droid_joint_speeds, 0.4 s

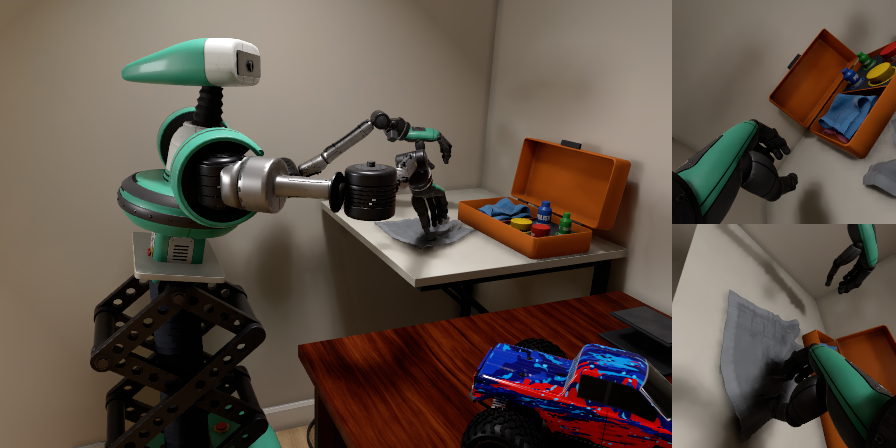R joints 102 42 -92 96 74 -50 3, 614 -78 46, 22 -13 -97, 60 80 3, 39, tips 15 21 124, 21 75 126, 4 75 125, -12 77 122, -27 75 109. L joints 70 13 -18 72 27 -61 -11, 774 160 159, 49 0 -87, -80 39 -45, 29, tips 15 -25 124, 21 -68 125, 4 -69 125, -13 -68 122, -27 -71 109. Torso joints 188. Base. Camera -102 -1298 498, 33 89 -31, 94 -35 1

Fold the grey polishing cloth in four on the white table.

[-0.08, 0.09, 0.11, -0.05, 0.48, 0.04, -0.81, 0.70, 0.000, 0.006, -0.001, 0.000, -0.008, -0.001, 0.000, -0.004, 0.000, 0.000, -0.007, 0.000, 0.000, -0.006, 0.000, -0.23, 0.08, -0.09, 0.47, 0.19, -0.35, -0.09, 0.70, 0.000, 0.000, 0.000, 0.000, 0.000, 0.000, 0.000, 0.000, 0.000, 0.000, 0.000, 0.000, 0.000, 0.000, 0.000, 0.001, 0.000, 0.000, 0.000]
